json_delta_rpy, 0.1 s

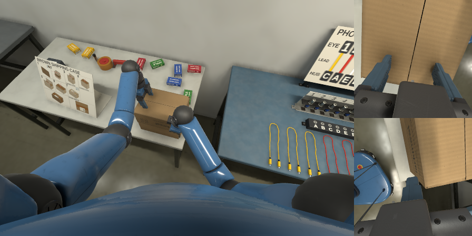R 447 12 1003, 26 16 -95, 94 -28 21, 0. L 612 161 998, -5 -18 -98, -97 26 0, 80. Base. Head 0 61. Camera 92 -1 1738, 48 0 -88, 0 -100 0

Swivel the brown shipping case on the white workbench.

{"right": {"position": {"x": 5.6, "y": -2.7, "z": -13.1}}, "left": {"rotation": {"roll": 0.0, "pitch": -0.2, "yaw": 0.1}}}
